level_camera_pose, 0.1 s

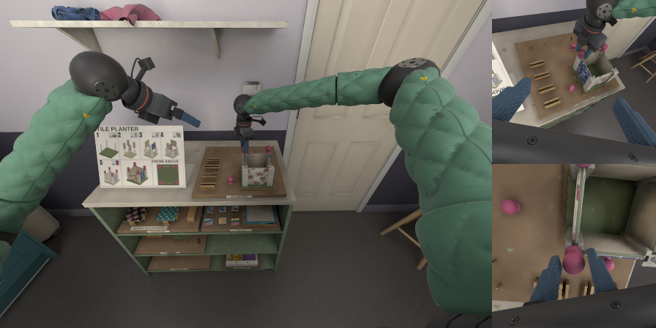R -6 453 714, 0 100 0, 33 0 -94, 35. L -193 212 498, 42 66 62, 84 -2 -54, 110. Base. Camera 623, 0 61 79, 100 0 0
R498613429500600500533500406035 L452553374542566562584498446110 B500500500

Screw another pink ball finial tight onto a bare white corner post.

R498613429500600500571500430035
